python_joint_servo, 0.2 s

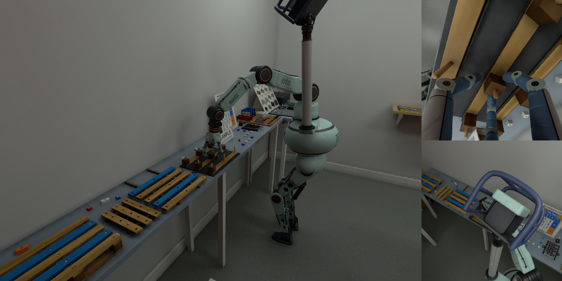R joints -58 60 64 -14 50 67, 350 549 837, 10 0 -100, 99 -2 10, 46, tips 0 -31 147, 27 16 147, -27 15 146. Torso joints 291. Base. Camera -328 1642 1433, 49 -79 -37, -85 -53 -2
arm.servo_j([-1.004, 1.050, 1.118, -0.243, 0.870, 1.169])
arm.gripper.move(0.046)
arm.move_thumb(0.000, -0.031, 0.147)
arm.move_index(0.027, 0.016, 0.147)
arm.move_middle(-0.027, 0.015, 0.146)
torso.move(0.291)
base.move(0.000, 0.000, 0.000)

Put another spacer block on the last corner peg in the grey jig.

arm.servo_j([-1.004, 1.021, 1.129, -0.239, 0.887, 1.163])
arm.gripper.move(0.050)
arm.move_thumb(0.000, -0.033, 0.147)
arm.move_index(0.029, 0.016, 0.147)
arm.move_middle(-0.029, 0.017, 0.146)
